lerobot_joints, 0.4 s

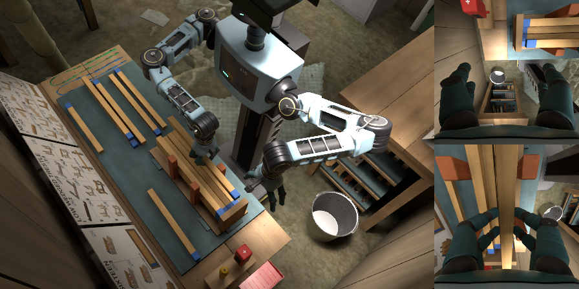R joints 90 -4 -90 88 90 -90 -87, 360 121 232, 0 0 -100, -100 2 0, 19, tips 19 -17 131, 19 18 131, -19 17 131, -19 -18 131. L joints 27 115 -10 123 -62 93 -67, 332 381 372, 0 0 -100, -5 -100 0, 112, tips 19 66 131, 19 -66 131, -19 -66 131, -19 66 131. Torso joints 804. Base. Camera 764 591 1414, -35 -35 -87, -77 64 5
{"right_j1.pos": 89.9, "right_j2.pos": -4.4, "right_j3.pos": -89.8, "right_j4.pos": 87.8, "right_j5.pos": 89.8, "right_j6.pos": -90.1, "right_j7.pos": -86.6, "right_grip.pos": 17, "right_thumb_x.pos": 19.0, "right_thumb_y.pos": -17.2, "right_thumb_z.pos": 130.6, "right_index_x.pos": 18.6, "right_index_y.pos": 17.7, "right_index_z.pos": 130.7, "right_middle_x.pos": -18.6, "right_middle_y.pos": 17.3, "right_middle_z.pos": 131.0, "right_ring_x.pos": -18.6, "right_ring_y.pos": -17.6, "right_ring_z.pos": 130.7, "left_j1.pos": 27.1, "left_j2.pos": 114.7, "left_j3.pos": -10.0, "left_j4.pos": 122.9, "left_j5.pos": -61.5, "left_j6.pos": 93.2, "left_j7.pos": -67.4, "left_grip.pos": 100, "left_thumb_x.pos": 18.6, "left_thumb_y.pos": 66.1, "left_thumb_z.pos": 131.1, "left_index_x.pos": 18.6, "left_index_y.pos": -66.0, "left_index_z.pos": 131.1, "left_middle_x.pos": -18.6, "left_middle_y.pos": -66.0, "left_middle_z.pos": 131.1, "left_ring_x.pos": -18.6, "left_ring_y.pos": 66.1, "left_ring_z.pos": 131.0, "t1.pos": 803.9, "forward.pos": 0.0, "left.pos": 0.0, "turn_left.pos": 0.0}

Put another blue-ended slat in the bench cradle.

{"right_j1.pos": 85.7, "right_j2.pos": -4.8, "right_j3.pos": -95.9, "right_j4.pos": 88.2, "right_j5.pos": 85.8, "right_j6.pos": -84.2, "right_j7.pos": -86.4, "right_grip.pos": 3, "right_thumb_x.pos": 19.0, "right_thumb_y.pos": -8.1, "right_thumb_z.pos": 127.5, "right_index_x.pos": 18.6, "right_index_y.pos": 2.9, "right_index_z.pos": 125.2, "right_middle_x.pos": -18.6, "right_middle_y.pos": 1.7, "right_middle_z.pos": 124.6, "right_ring_x.pos": -18.6, "right_ring_y.pos": -3.1, "right_ring_z.pos": 125.3, "left_j1.pos": 27.1, "left_j2.pos": 114.6, "left_j3.pos": -10.0, "left_j4.pos": 122.9, "left_j5.pos": -61.5, "left_j6.pos": 93.2, "left_j7.pos": -67.4, "left_grip.pos": 100, "left_thumb_x.pos": 18.6, "left_thumb_y.pos": 66.0, "left_thumb_z.pos": 131.1, "left_index_x.pos": 18.6, "left_index_y.pos": -66.1, "left_index_z.pos": 131.0, "left_middle_x.pos": -18.6, "left_middle_y.pos": -66.1, "left_middle_z.pos": 131.0, "left_ring_x.pos": -18.6, "left_ring_y.pos": 66.0, "left_ring_z.pos": 131.1, "t1.pos": 804.1, "forward.pos": 0.0, "left.pos": 0.1, "turn_left.pos": 0.0}
